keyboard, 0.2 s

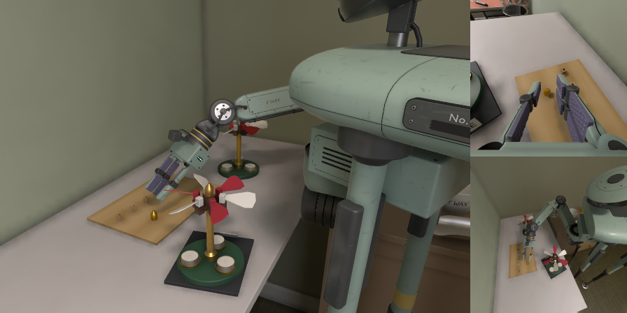R -183 415 770, -61 68 -40, -63 -11 77, 29. Base. Camera 1362, 0 39 92, 100 -1 0

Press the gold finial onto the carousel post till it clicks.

-
